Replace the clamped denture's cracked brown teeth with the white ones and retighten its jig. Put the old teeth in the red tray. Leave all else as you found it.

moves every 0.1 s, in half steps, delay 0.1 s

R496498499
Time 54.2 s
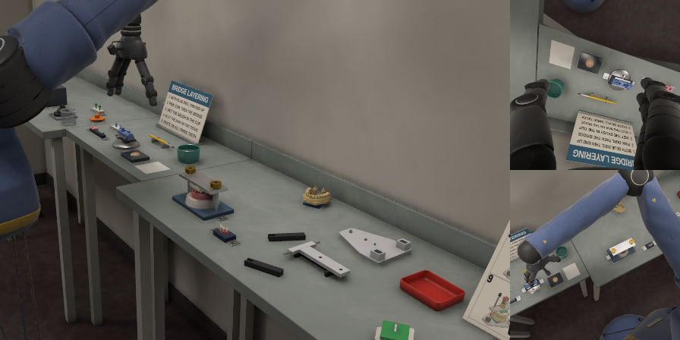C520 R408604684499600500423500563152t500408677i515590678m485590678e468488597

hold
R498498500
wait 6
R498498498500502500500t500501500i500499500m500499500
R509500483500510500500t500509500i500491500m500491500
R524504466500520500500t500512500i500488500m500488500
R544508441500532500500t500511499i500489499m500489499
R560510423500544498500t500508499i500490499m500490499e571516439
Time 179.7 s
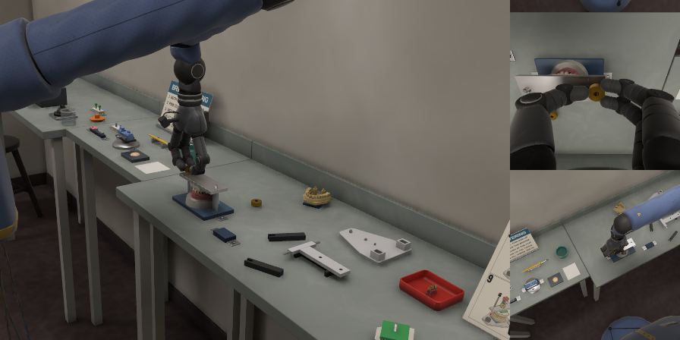C520 R461634601500600500453500588017t500479658i515517659m485520660e505510510

R498498502500594500500t500505497m500495497e509518493
R498498502500594500500t500502499i500498499m500498499
R498500502500596500500t500499500i500501500m500501500e507518497
R498498502500572500500t500498500i500502500m500502500
R498498502500534500500t500497500i500504500m500503500
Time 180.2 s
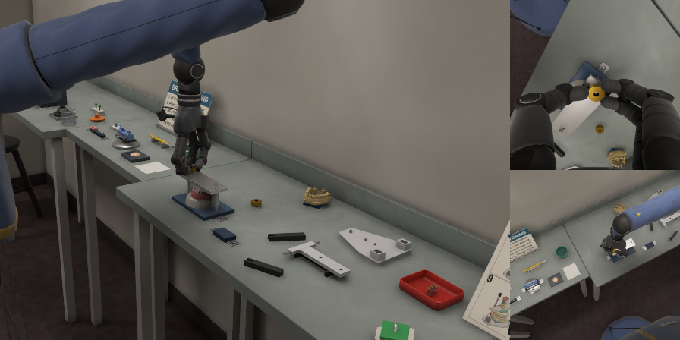C520 R461634602500600500540500592018t500478658i515518659m485520660e506514510

Rt500496500i500504500m500504500
Rt500496500i500505500m500504500
hold
Rt500499500i500503500
R496496499500492498500e496486499
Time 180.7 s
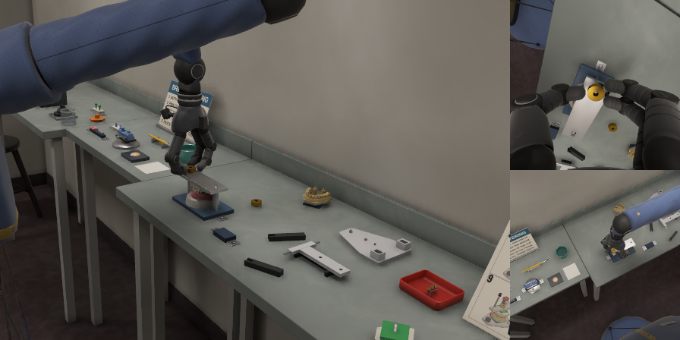C520 R461634602500600500553500585029t500473658i515524660m485525660e506515510

R498496500500478498500e488464500
R498494500500454500500e486462498
R498494500500428500500e490474496
R500496500500414500500
R500498500500408500500e494488499
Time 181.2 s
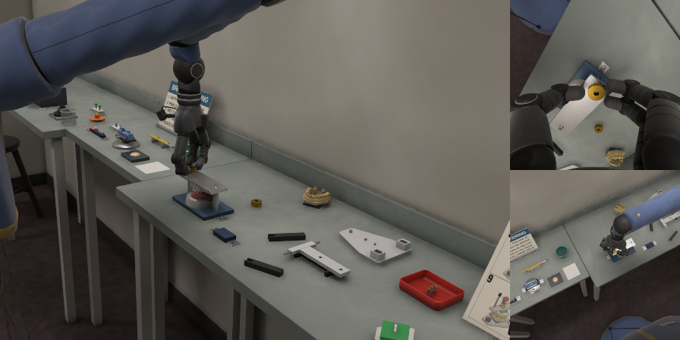C520 R461634602500600500521500598030t500473658i515525660m485526660e503507511

R500498500498408500500
R498496500498410500500
R498498502500410500500e503506494
R500498502500412500500
R500498500500410500500
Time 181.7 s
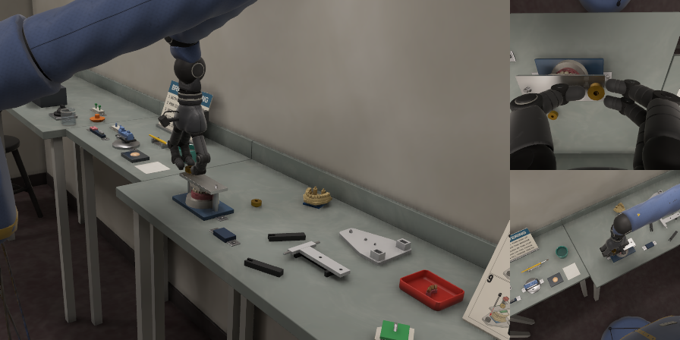C520 R462634602500600500439500579030t500473658i515525660m485526660e502504511

R500498502500408500500e493486503
R500498502498408500500
R497496504498408498500
R497498504500406498500e491486503
R498498502500406500500
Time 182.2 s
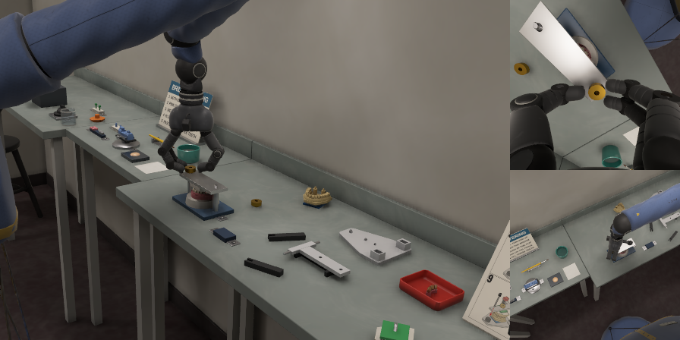C520 R462634602500600500400500503030t500473658i515525660m485526660e500501512

R496496501500404500500e491484503
R497496504500404500500
R497498504498404500500e491484507
R496498501498404500500
R496496501500404500500e489482504
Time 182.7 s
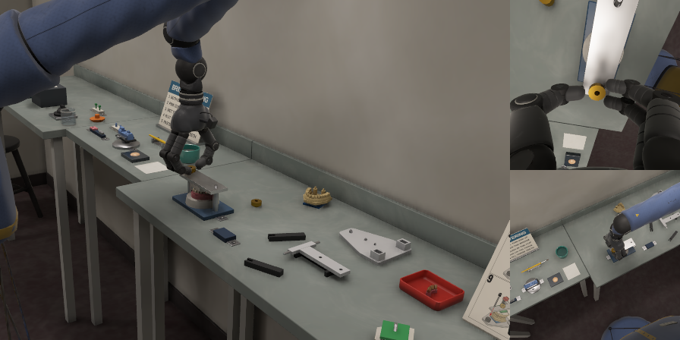C520 R462634603500600500436500423030t500473658i515525660m485526660e497495514

R496498501500404500500
R494498501500404500500e489484506
R494498501500404500500
R496496501500404500500e489482504
R496498499500404500500
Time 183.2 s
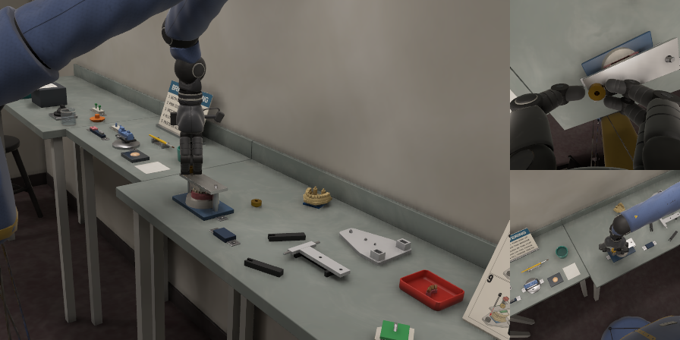C520 R461634603500600500524500403030t500473658i515525660m485526660e494490516

R496500499500404500500
R496498499500406500500e487484506
R496498499500404500500
R496498497500404498500t500506500i500496500m500495499
R496498497500404500500e485482506
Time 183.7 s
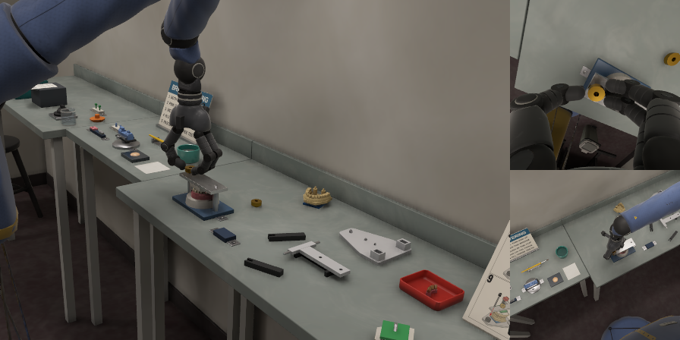C520 R461634603500600500592500460030t500473658i515525660m485526660e490484518

R498496498498420500500i500496500m500495500
R498496502500456500500t500498500i500496500m500495500
Ri500496500m500495500
R498498500i500496501m500501500
Ri500496500
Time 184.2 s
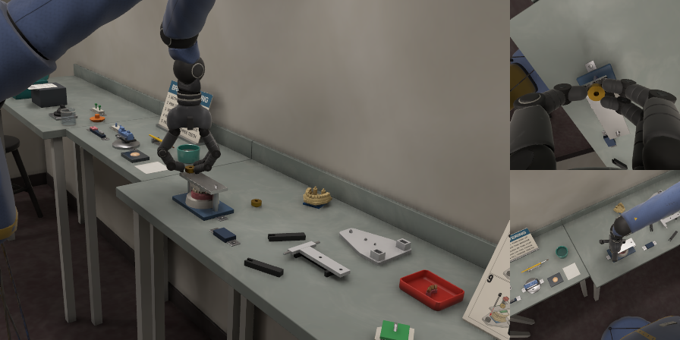C520 R461634602500600500599500516021t500476659i515519660m485519660e487481519

Rt500503499i500499499m500498499
Rt500506498i500498498m500494498
Rt500508497i500496497m500492497
R496498501500528498500e528538489
R498498502500568498500t500506498i500494498m500493498
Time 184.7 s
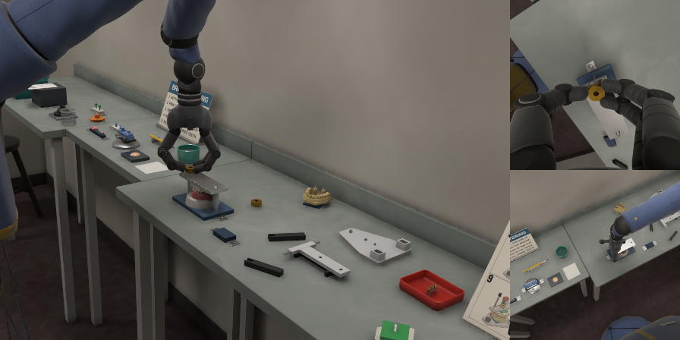C520 R461634602500600500599500515018t500479658i515518660m485519660e487481519

R498498502500590500500m500492497
R498498502500596500500m500493497
R498498502500594500500
R498500502500594500500e517526495
R498500502500594500500
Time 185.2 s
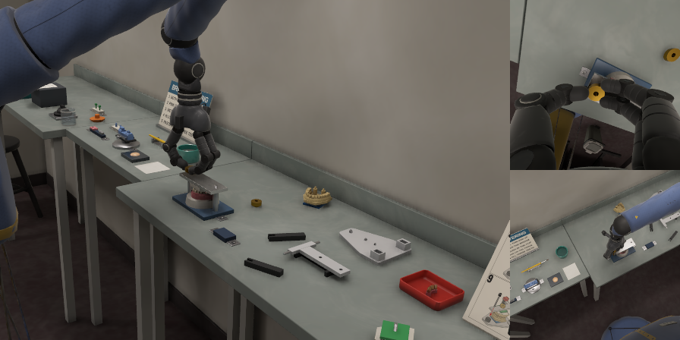C520 R461634602500600500580500440017t500479658i515518660m485519660e494491515

R498498502500596500500e515522494
R498500502500594500500
R498500502500594498500
R498498502502594498500e511522494
R498500502502594500500
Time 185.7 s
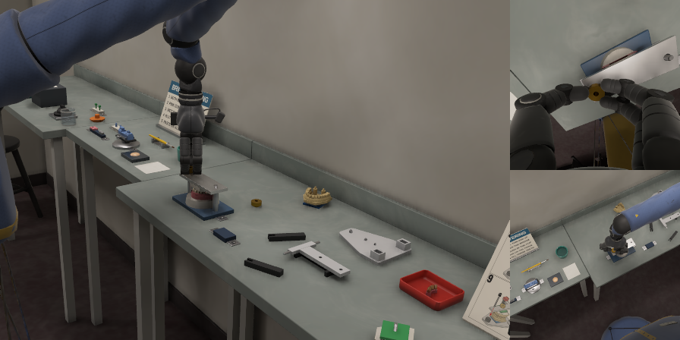C520 R462634602500600500502500400017t500479658i515518660m485519660e498496514

R498500502500594500500e513522494
R498500502500596500500
R498498502500594500500e513524494
R498498500500594500500e512520492
R498498500500594500500
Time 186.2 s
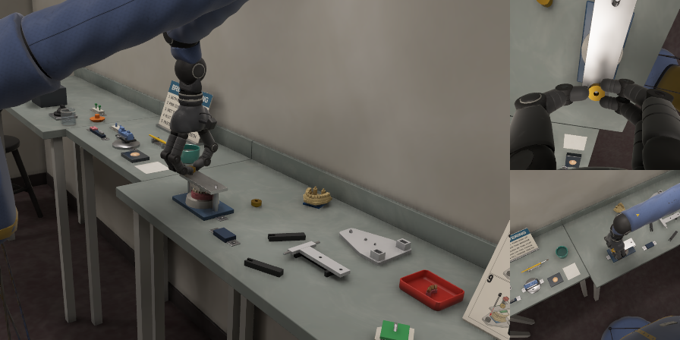C520 R462634602500600500423500436016t500479658i515517660m485519660e501501512

R498498500500594500500e511520494
R498500500500594500500
R498500500500590500500e502504498
R498498500500588500500e498496498
R498498500500590500500
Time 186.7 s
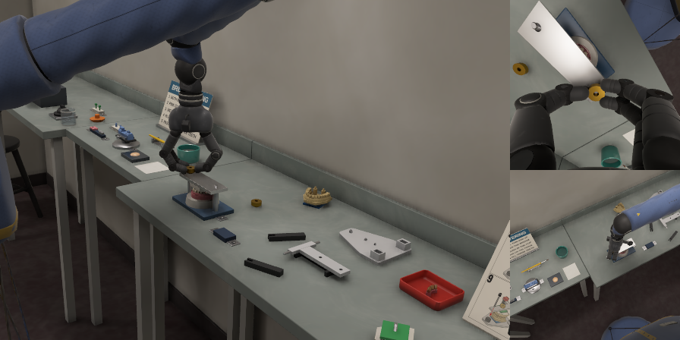C520 R462634602500600500402500520016t500479658i515517659m485518660e502505511

R498498500500592500500e509520493
R498498500500594500500
R496498499500594500500e509518495
R496498499500596500500
R496500501500594500500e509520495
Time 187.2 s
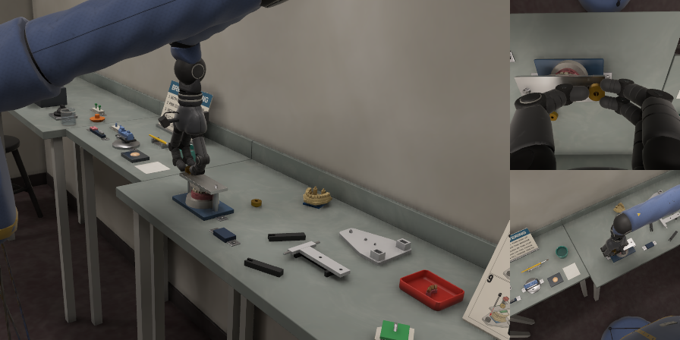C520 R461634601500600500454500589016t500479658i515517660m485519660e504508511

R496498501500594500500t500504498i500496498m500494498
R496498501500594498500t500502499i500499499m500498499e509518495
R496500501502594500500t500499500i500501500m500501500
R496500499502570500500t500498500i500502500m500502500e505514495
R498498500500532500500t500497500i500503500m500503500
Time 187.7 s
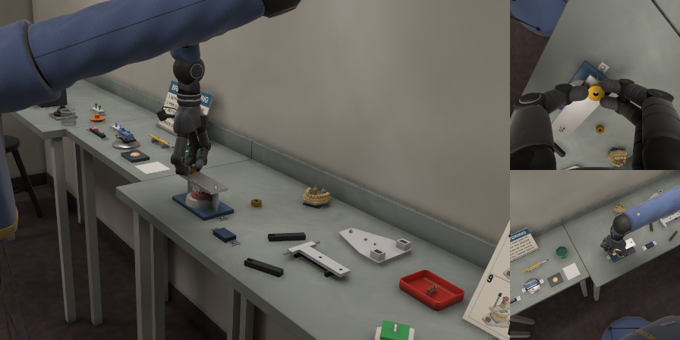C520 R461634602500600500541500591018t500478658i515518660m485519660e506513510

Rt500496500i500504500m500504500
Rt500496500i500507500m500505500
Rt500498500i500505500m500503500
hold
R496498499500490500500t500500501
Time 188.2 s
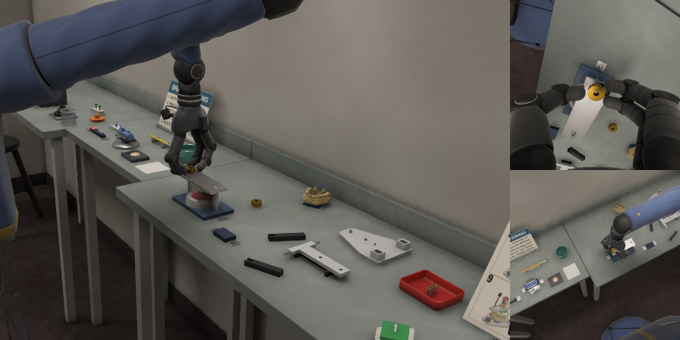C520 R461634602500600500553500585029t500474658i515525660m485525660e506513510

R496496499500476500500
R498496500500452500500
R500496500500424500500e496490499
R500498500498410498500
R498498502500408498500
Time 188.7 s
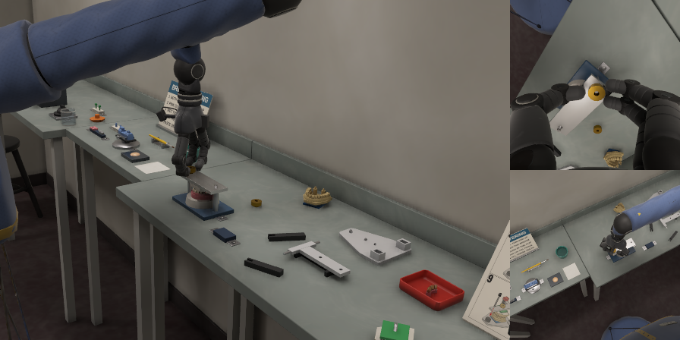C520 R461634601500600500519500598029t500473659i515525660m485525660e505511510

R498498502500408500500e494488497
R500496500498408500500
R500496500498406500500e494484501
R500498502500406500500
R500498502500406500500e494488499
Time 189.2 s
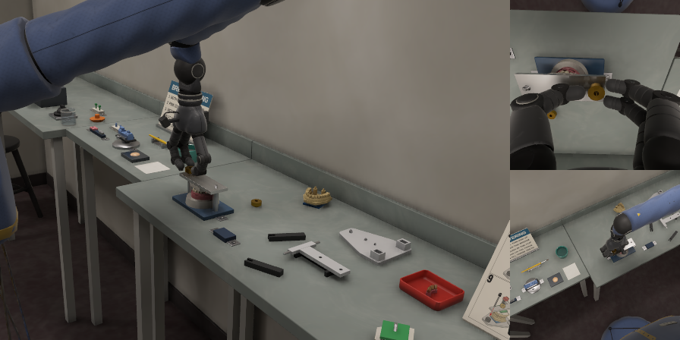C520 R462634601500600500436500577029t500473659i515525660m485525660e503507511

R500498502500408500500
R497496504500408500500e493486503
R498498502498408500500
R498498502498406498500e493484505
R497496504500406500500
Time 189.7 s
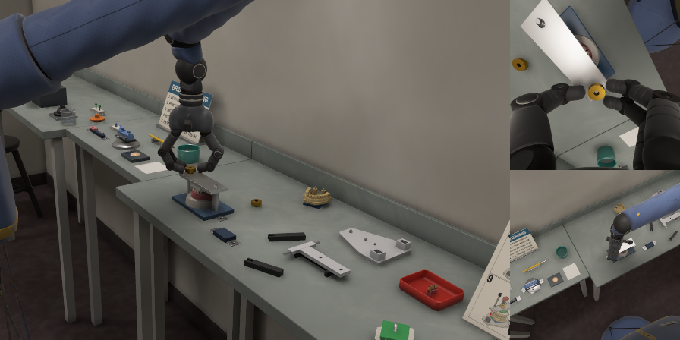C520 R462634602500600500400500497029t500473659i515525660m485525660e501502512

R497496504500406500500e491484503
R498498502500408500500
R496498501500408500500e491484505
R496498501500408500500
R495496503500406500500
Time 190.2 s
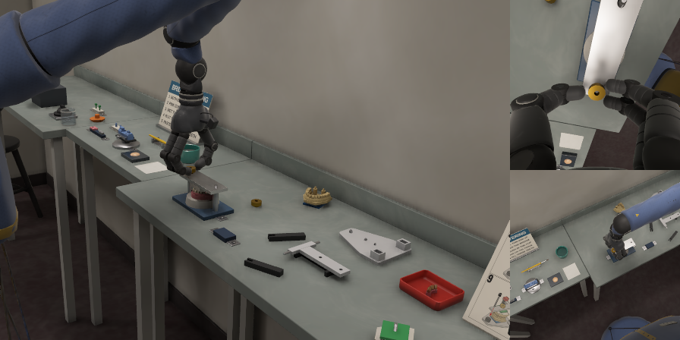C520 R462634602500600500439500420029t500473659i515525660m485525660e498497513

R496498501500406498500e489484506
R496498501500408498500
R494498501500408500500e489484504
R496498499498408500500
R496498499500408500500
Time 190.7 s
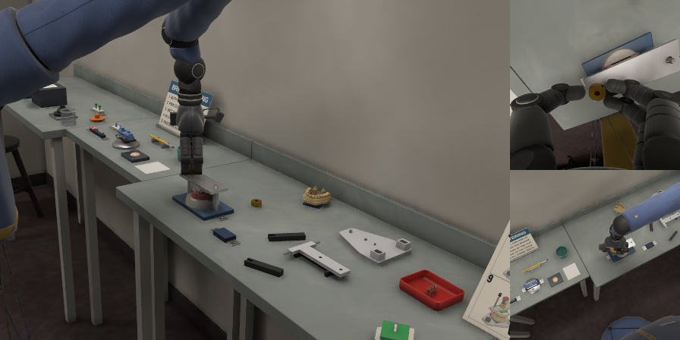C520 R461634603500600500525500403029t500473659i515525660m485525660e495492515

R496498499500408500500e489484502
R496498499500408500500t500505500i500495500m500495500
R494498499498408500500
R496498499500414500500t500505500i500495500m500495500e489484506
R498496500500446500500t500503500i500495500m500495500
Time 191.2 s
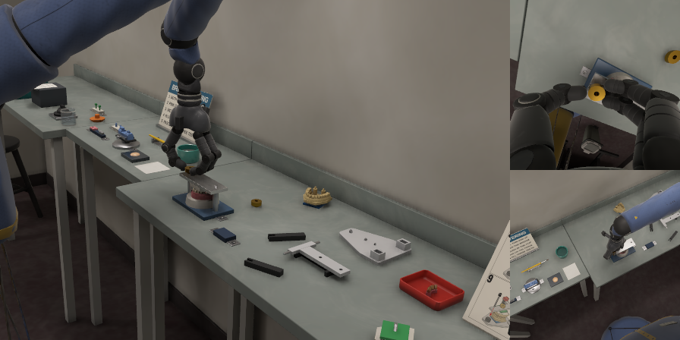C520 R461634602500600500591500458023t500477659i515522660m485522660e491487517

R498496500t500498500i500495500m500500499
R498498500500498500500i500499500m500501499
Rt500503498i500498499m500496498
R496498501500506500500t500508496i500496498m500493498
R496498501500540500500t500505497i500497498m500495498
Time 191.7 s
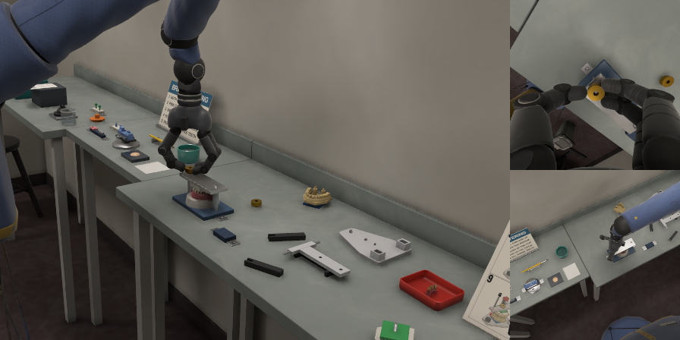C520 R461634602500600500598500481020t500477659i515518660m485520660e490485517

R498498502500576500500t500505497i500496498m500495498
R500498502500592500500t500505497i500495497m500494497e515524492
R500498502500596498500t500507497i500494497m500493497
R498496502500594498500t500508496m500492497
R498496502500594500500t500509495i500493497m500491496e515522492
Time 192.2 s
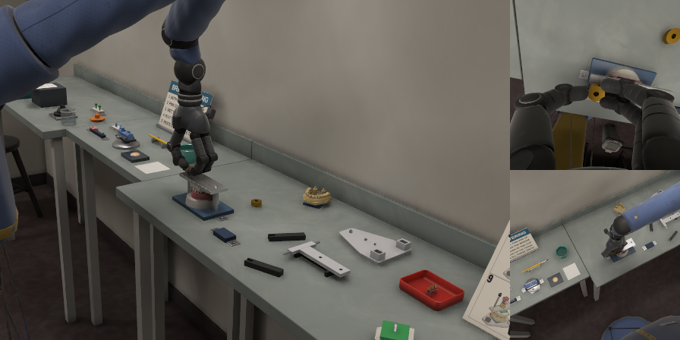C520 R461634602500600500565500424017t500479658i515517659m485519659e493489516

R500496502502594500500
R500498502502596500500t500510496i500492497m500490497e513522492
R500498500500596500500
R500496500500594500500
R498498500500594500500e513522494
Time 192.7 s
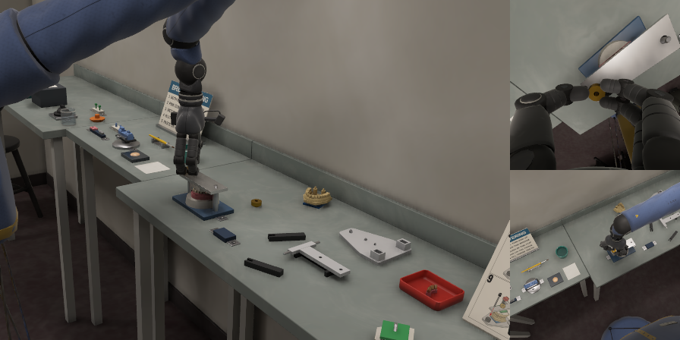C520 R462634602500600500480500402016t500479658i515517659m485518660e497495514

R498498500500594500500
R498498500500594500500
R498498500500594500500e511522494
R498498500500596500500
R498498500500594500500m500490495e509520495
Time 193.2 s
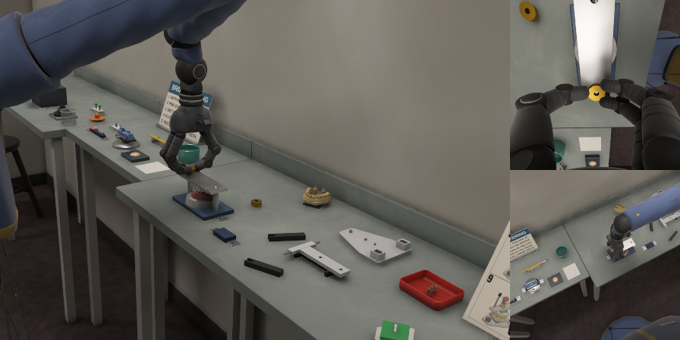C520 R462634602500600500411500455016t500480658i515517660m485518660e500500512

R498498498500594500500
R496498499500594498500e509520497
R496498499500594500500
R496498499500596500500e511520496
R496498499500596500500
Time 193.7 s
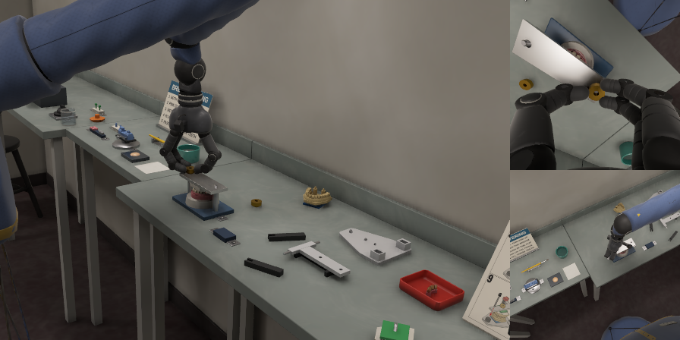C520 R462634602500600500414500551016t500479659i515517660m485518660e503506511

R496500499500594500500e509518497
R496500499500594500500
R496498499500588500500e507518495
R496498499500580500500
R498498500500568500500
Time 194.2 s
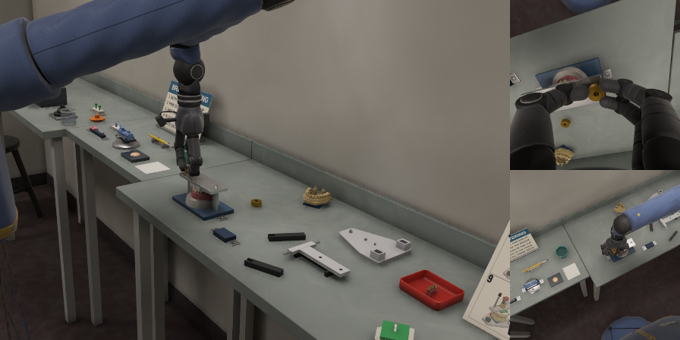C520 R461635601500600500476500597015t500479659i515516659m485518660e504509510

R498498502500554500500e507512495
R498498500500532500500i500495497m500488494
R500498500
hold
hold
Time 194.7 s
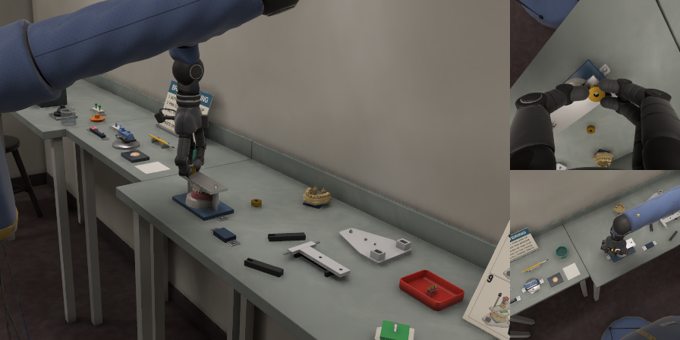C520 R461635601500600500515500599015t500480659i515514659m485520660e505511511

R498498500500500500500
hold
hold
Ri500496498
R498498500500500500500
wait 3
R498498500500500500500
hold
